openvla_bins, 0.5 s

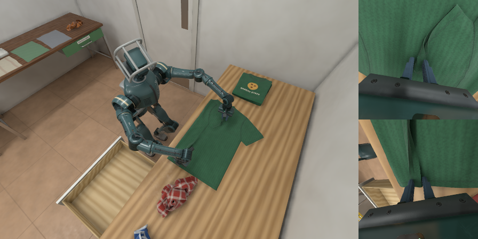R -14 285 1116, -27 38 88, 79 61 -3, 22. L 365 -11 1304, 10 61 78, -83 -38 40, 22. Base. Camera 1902, -4 -57 -82

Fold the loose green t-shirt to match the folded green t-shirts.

142 135 123 112 147 115 60 142 135 123 117 143 118 62 128 128 128
